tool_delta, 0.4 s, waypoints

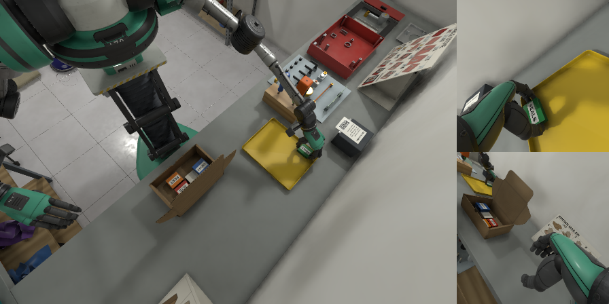R -428 651 81, 25 96 -8, 91 -27 -31, 53, tips 15 13 124, 21 81 125, 4 81 125, -12 81 122, -27 83 110. L 384 834 352, 1 100 -3, -72 3 69, 50, tips 15 -12 124, 23 -76 125, 7 -76 125, -10 -40 61, -21 -40 55. Base. Camera 1673, 5 92 38, 100 -6 0

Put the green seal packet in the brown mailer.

R500500500500500500501t500500500i500500500m500500500r500500500l500500500 L500500496500500500485t501484498i499508499m500508498r500499496l500499497 B500500500
